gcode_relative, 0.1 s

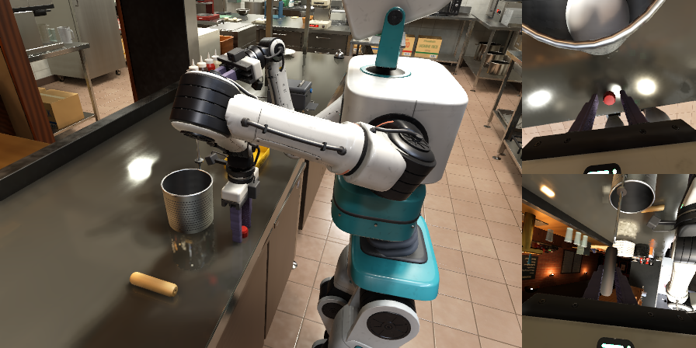R 502 -12 352, 56 78 -27, -82 58 -1, 26. L 359 86 16, 0 0 -100, -11 -99 0, 52. Base. Camera 147 754 620, 20 -83 -52, -97 -24 2

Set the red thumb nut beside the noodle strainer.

T1 G91 G1 X-2.8 Y-12.4 Z-4.8 A-3.1 B0.2 C0.5 S0.1
T2 G91 G1 X2.8 Y4.0 Z7.4
